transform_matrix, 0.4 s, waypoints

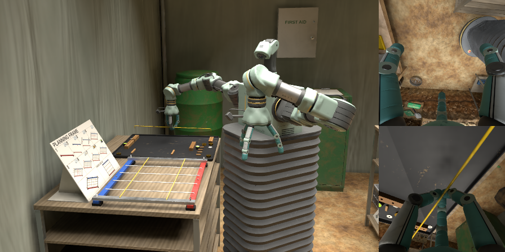R 183 -788 94, 0 0 -100, -58 -81 0, 0, tips 0 -7 146, 6 3 146, -6 4 146. L 383 415 328, 0 0 -100, 0 -100 0, 142, tips 0 82 147, 71 -41 147, -71 -41 147. Base. Camera 1114 1446 743, -41 -87 -26, -90 43 -2
right matrix: 0.813 -0.583 0.000 0.183 -0.583 -0.813 0.004 -0.788 -0.002 -0.003 -1.000 0.094; gripper: 0.000; thumb: 0.000 -0.007 0.146; index: 0.006 0.003 0.146; middle: -0.006 0.004 0.146
left matrix: 1.000 0.001 -0.002 0.383 0.001 -1.000 0.000 0.415 -0.002 0.000 -1.000 0.328; gripper: 0.142; thumb: 0.000 0.082 0.147; index: 0.071 -0.041 0.147; middle: -0.071 -0.041 0.147
base: 0.000 0.000 0.000

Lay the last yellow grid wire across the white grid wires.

right matrix: 0.556 -0.831 0.013 0.260 -0.831 -0.556 0.013 -0.650 -0.003 -0.018 -1.000 0.100; thumb: 0.000 -0.001 0.143; index: -0.001 -0.001 0.142; middle: 0.001 -0.001 0.142
